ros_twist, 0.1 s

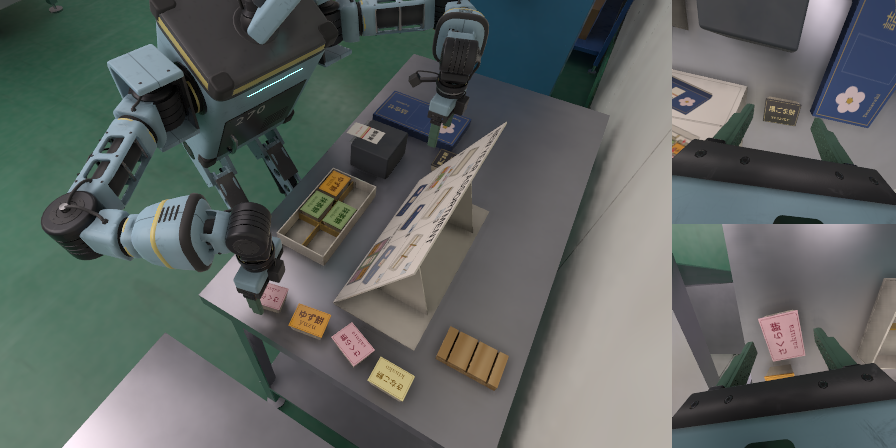R 512 -316 899, 1 0 -100, -48 88 0, 80. L 488 261 964, 0 1 -100, -25 97 1, 80. Base. Camera 915 -496 1677, -44 41 -80, 68 73 0

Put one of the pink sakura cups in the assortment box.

right_twist: {linear: {x: 0.001, y: 0.001, z: -0.026}, angular: {x: 0.00, y: 0.00, z: 0.00}}
right_gripper: {position: 0.080}
left_twist: {linear: {x: 0.000, y: 0.000, z: 0.000}, angular: {x: 0.00, y: 0.00, z: 0.00}}
left_gripper: {position: 0.080}
cmd_vel: {linear: {x: 0.000, y: 0.000}, angular: {z: 0.00}}
